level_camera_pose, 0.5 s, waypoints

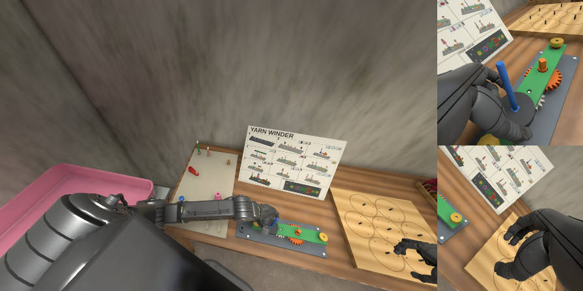R 493 486 45, 0 100 1, 7 -1 100, 33, tips 12 16 104, 20 62 105, 5 62 105, -9 34 55, -18 33 50. L 209 634 177, 31 88 -35, -75 0 -66, 43, tips 13 -1 104, 13 -77 105, 5 -37 61, -9 -34 52, -18 -34 48. Base. Camera 699, 0 72 70, 100 0 0
R623622261500600501507499600033t500500500i500500500m500500500r500500500l500500500 L552658294531588465425500434043t500500500i500500500m500500500r500500500l500500500 B500500500

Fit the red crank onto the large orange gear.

R623622261500600501507499600034r500500499 L552635294531588465425500434043i500499500m500500501r500500503l500500501
